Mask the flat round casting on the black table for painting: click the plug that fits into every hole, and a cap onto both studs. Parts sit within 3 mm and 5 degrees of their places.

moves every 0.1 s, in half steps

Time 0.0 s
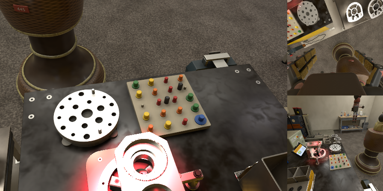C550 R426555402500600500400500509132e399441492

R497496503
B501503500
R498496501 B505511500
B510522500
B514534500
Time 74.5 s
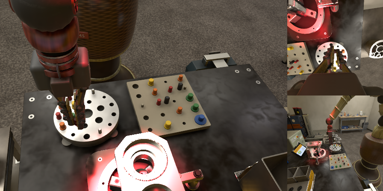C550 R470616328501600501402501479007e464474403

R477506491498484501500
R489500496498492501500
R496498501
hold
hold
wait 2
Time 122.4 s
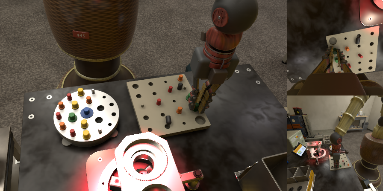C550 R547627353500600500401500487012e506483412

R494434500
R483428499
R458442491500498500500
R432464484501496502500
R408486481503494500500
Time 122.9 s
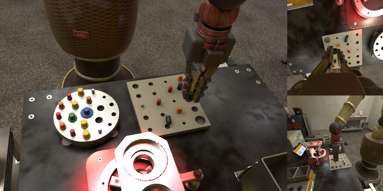C550 R537615351500600500401500485012e498473416

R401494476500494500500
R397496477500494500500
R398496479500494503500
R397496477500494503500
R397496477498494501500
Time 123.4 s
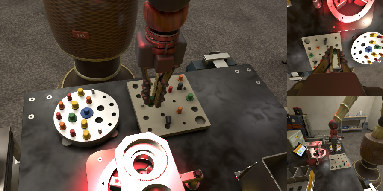C550 R514615346501600500402501480012e485471413

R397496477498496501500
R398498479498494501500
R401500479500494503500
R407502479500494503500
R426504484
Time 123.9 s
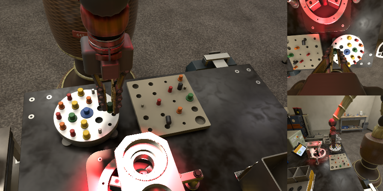C550 R487616339500600500403500475012e473470410

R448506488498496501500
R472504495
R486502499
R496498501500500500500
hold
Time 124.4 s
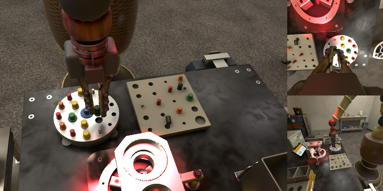C550 R482617338500600500404500474012e470471408

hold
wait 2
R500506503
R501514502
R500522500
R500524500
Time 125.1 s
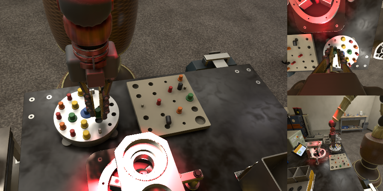C550 R482620338500600500403500474012e470473406

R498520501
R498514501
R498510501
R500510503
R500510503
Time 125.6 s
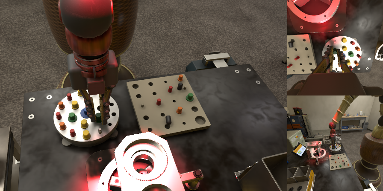C550 R482625338500600500403500474012e471476404

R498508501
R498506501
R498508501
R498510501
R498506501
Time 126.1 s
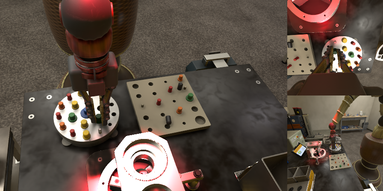C550 R482626338500600500404500474012e471477403

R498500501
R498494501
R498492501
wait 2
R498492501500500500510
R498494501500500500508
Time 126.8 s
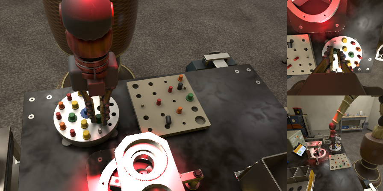C550 R482626338500600500403500474012e471476404

hold
hold
hold
hold
hold
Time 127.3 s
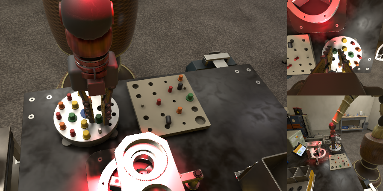C550 R482625338500600500403500474021e471476404

hold
hold
R500486503
R501474504500500500504
R510464505
R523466512
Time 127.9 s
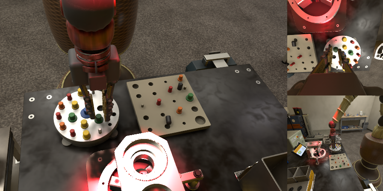C550 R483621338500600500403500474021e471474406

R553476523
R582488535
R603496544
R608498548
R609496549
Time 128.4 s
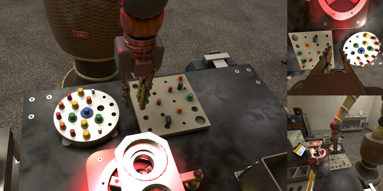C550 R506619347499600500403499474025e481471411

R609496549
R608496548
R608498548
R604502546
R597506544
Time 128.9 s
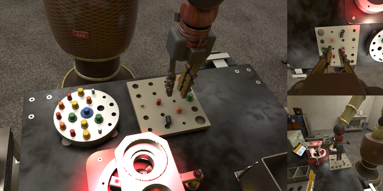C550 R534619359499600500403499474025e495472417

R576514535
R555518525
R530514514
R512506505
hold
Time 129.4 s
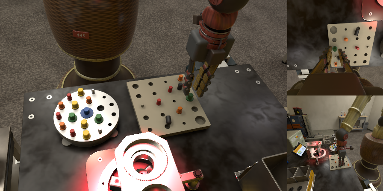C550 R544623363499600500403500474025e503475418

hold
hold
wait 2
R500506503
R500512503
R498512504
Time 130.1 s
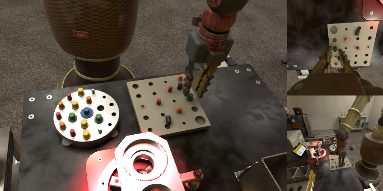C550 R544625363500600500403500474025e504477418

R498506501499498498500
R498506501
R498512501
R498514504
R500510503500500500476
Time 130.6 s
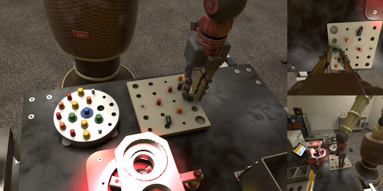C550 R544628363500600500404500473025e504478416

R498502501
R498500501
hold
hold
hold
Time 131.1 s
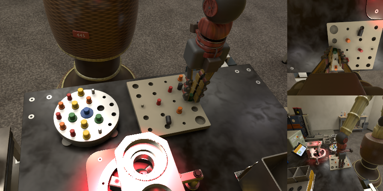C550 R544629363500600500404500473013e505479416

hold
hold
hold
R498476501
R497456500
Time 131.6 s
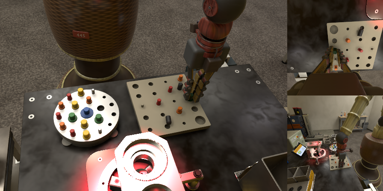C550 R544628363500600500404500473012e504478416

R492434499
R479432500
R451442489
R421464480
R396486475
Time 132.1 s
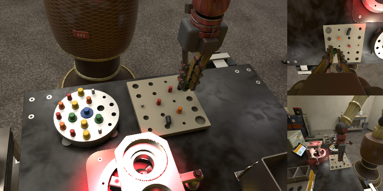C550 R535615361501600500404501473012e496469420

R387494472
R383496473
R385496472
R383498473
R385498472
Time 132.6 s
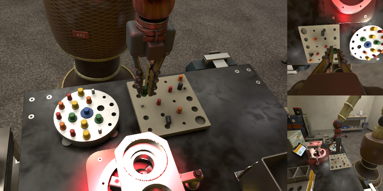C550 R507615354501600500404501473012e481467417

R387500475
R396502475
R416506481
R440508485
R466506494
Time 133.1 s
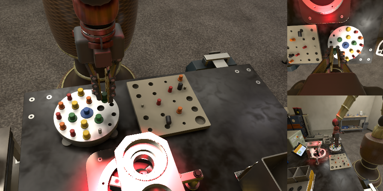C550 R484616348501600500404501473012e470467414

R485502497
hold
hold
hold
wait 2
R498504501
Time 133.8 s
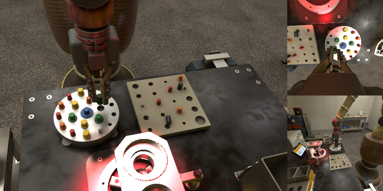C550 R482617347500600500404500473012e470468413

R498514501
R498522504
R498524504
R500520503
R498516501
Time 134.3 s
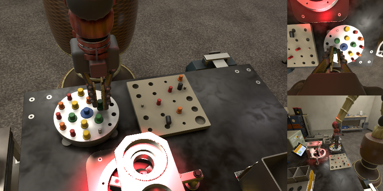C550 R482623347500600500404500473012e470471410

R498510501
R498510501
R498510501
R498510501
R498506501
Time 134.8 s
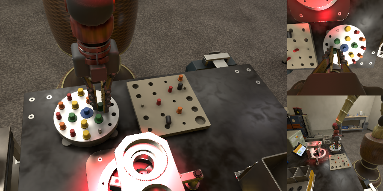C550 R482625348500600500404500473012e470473409

R498508501
hold
hold
R498500501
R498494501
R498492501
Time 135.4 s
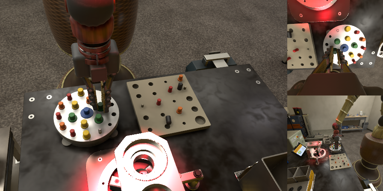C550 R482625347500600500404500473012e471473409

hold
hold
R498494501500502500510
R498494501500502500508
hold
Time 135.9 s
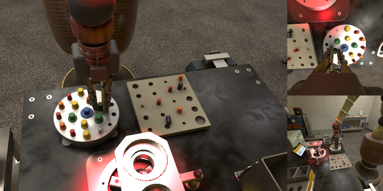C550 R482625347500600500404500474013e471472409

hold
hold
hold
hold
hold
R498486501
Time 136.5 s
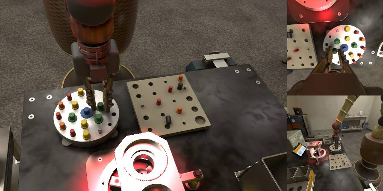C550 R482625347500600500403500474020e470472409

R500474503500500500504
R503466503500504500500
R509468508500510500500
R520478512500522500500
R533488517500532500500
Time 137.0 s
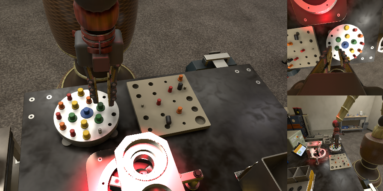C550 R485619349500600500401500484024e471469413

R541496521500538500500
R545496522499540498500
R543496524499540498500
R543496524500540500500
R543496524502540499500
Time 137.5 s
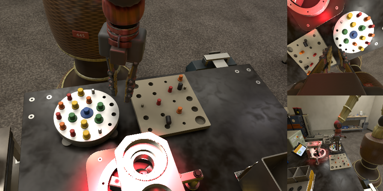C550 R496619354499600500402499519024e477468416

R543498524502540499500
R542496522502540499500
R543498524500540500500
R543496524499542498500
R543496524499540498500
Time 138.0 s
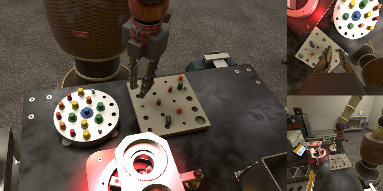C550 R508619359500600500415500553024e483467418

R542496522500540497500
R544496521502540499500
R545496522502540499500
R545496522500540500500
R543498524499540498500
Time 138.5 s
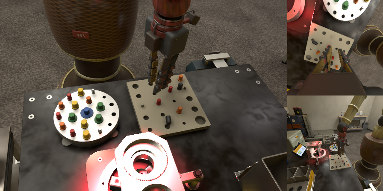C550 R519619364499600500439500579024e488467421

R543498524499540498500
R541502523500540497500
R538506520502538499500
R530514517500534500500
R522518513500528500500
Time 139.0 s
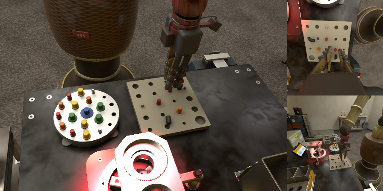C550 R529621369499600500468500595024e494469422

R511514507499518498500
R504506502500508497500
hold
hold
hold
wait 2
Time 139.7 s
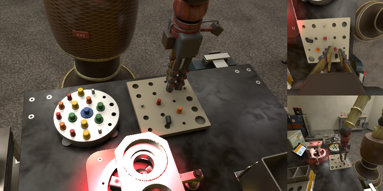C550 R530623369500600500473500596024e495470421

R500506506
R498512507
R498512507
R500504503
R498506501
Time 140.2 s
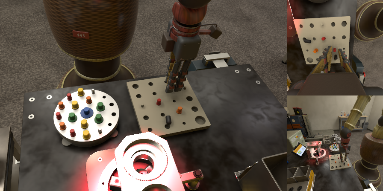C550 R530626370500600500473500596024e496472421

R498512501498502501500
R498514501
R500510503500500500476
R497504503
R497500503
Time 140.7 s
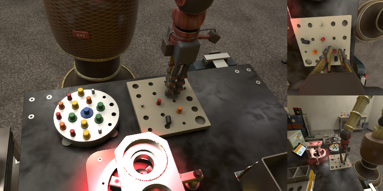C550 R530629370500600500473500596023e497474419

hold
hold
hold
hold
hold
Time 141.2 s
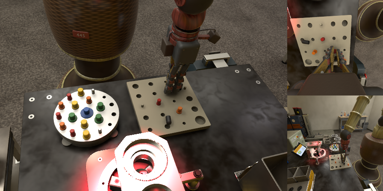C550 R530629370500600500473500596008e498474419

hold
R498478501
R498456501
R496434501499498498500
R493430501500492500500
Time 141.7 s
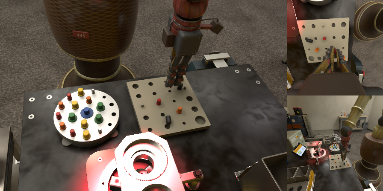C550 R530621370501600499473501596007e495470422

R482442497500482500500
R469466492501470502500
R460484489501462502500
R456492488500460500500
R453496490500460500500
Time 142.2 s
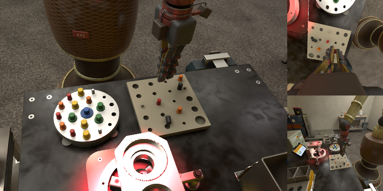C550 R521615367501600500446500584007e489464425

R453496490498460501500
R454496489498458501500
R454498489498458501500
R453498490500460500500
R453496490500460500500
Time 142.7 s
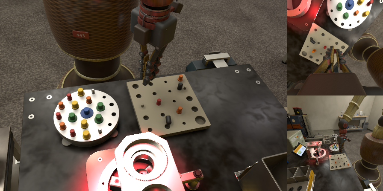C550 R510615364501600500420501560007e483464424

R453496490498460501500
R454498489500458503500
R454498489500458503500
R454496489500460500500
R453496490500460500500
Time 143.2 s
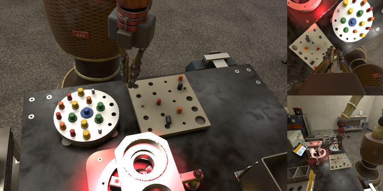C550 R498615361500600500404500528007e478463422

R453496490498460501500
R454496489498458501500
R454496489498458501500
R456498488500460500500
R458502491500462500500
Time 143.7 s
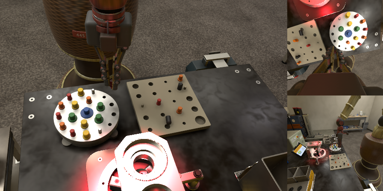C550 R488615359500600500400500495007e472463421

R467506491500466500500
R476508497498470501500
R486504499498482501500
R493502501498492501500
hold
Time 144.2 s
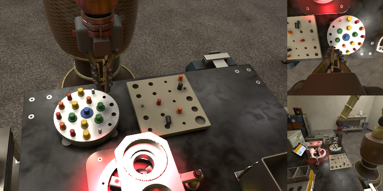C550 R483617357500600499403500474007e470464419

R498498501500498500500
hold
hold
hold
R500504503
R500514503
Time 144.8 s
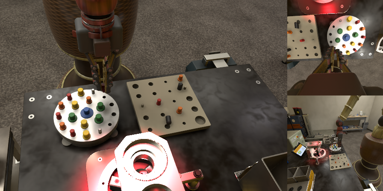C550 R483618357500600500404500473007e470464419

R500522503
R500524503
R500520503
R497516503
R497510503
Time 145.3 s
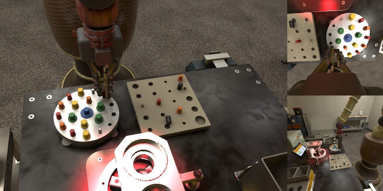C550 R483624357500600500404500473007e471468415

R498510501
R500508500
R498508501
R498506501
R498508501
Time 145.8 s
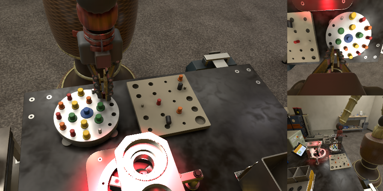C550 R483625357500600499404500473007e471469414

hold
hold
R498500501
R498494501
R498492501
hold
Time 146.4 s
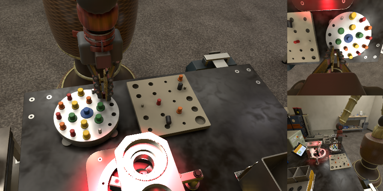C550 R483625357500600500404500473007e471469414

hold
R498492501500500500510
R498494501500500500509
hold
hold
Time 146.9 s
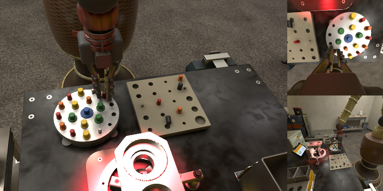C550 R483625357500600500404500473015e471469414

hold
hold
hold
hold
R500486503500500500508
R500474503
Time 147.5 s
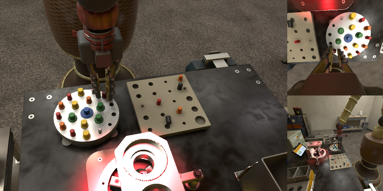C550 R483624357500600500404500473016e471469414

R511466501500502500500
R526468499500506500500
R559478495500510500500
R586490490500512500500
R606496489502514499500
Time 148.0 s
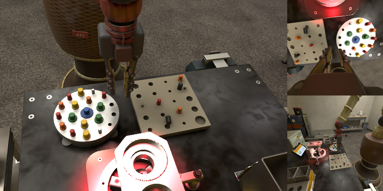C550 R497619355499600500402499480025e476467417

R612498490502514499500
R610496491499514498500
R610498491499514498500
R607500491500514497500
R600508492500514497500
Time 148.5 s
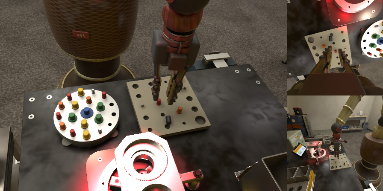C550 R525619352499600500400499493025e491472414

R580514493499514498500
R556518495499510498500
R530514498500506497500
R511508501
hold
